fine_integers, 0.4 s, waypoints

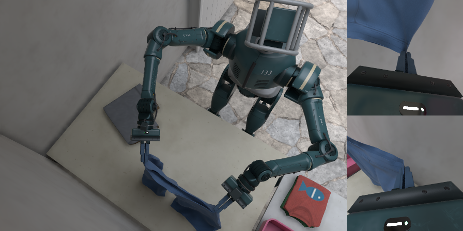R 717 -158 427, 79 48 -38, 59 -75 30, 3. L 712 180 423, 87 -25 -42, 25 97 -4, 3. Base. Camera 840 119 1498, -30 -25 -92, -57 82 -4
71654,-15778,42654,-22784,-10604,-16802,332,71177,18016,42289,2317,19955,-2041,301,0,0,0

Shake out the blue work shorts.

67707,-15922,39927,-22097,-14142,-16273,0,67291,18094,39549,2609,20849,-2469,272,-6,1,0
